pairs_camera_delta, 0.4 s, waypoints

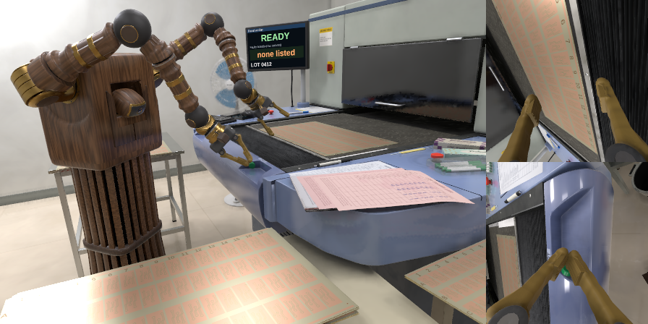R 14 -5 1076, 75 64 19, -67 71 22, 0. L 144 -158 1387, 69 58 43, -63 78 -4, 85. Camera 474, -6 -95 -29

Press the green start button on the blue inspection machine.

R: position x=+10 y=+17 z=+13 rotation rx=+0.0 ry=+0.0 rz=-0.2 | L: position x=-37 y=-39 z=-25 rotation rx=+0.5 ry=-0.3 rz=+0.2 grip=+15
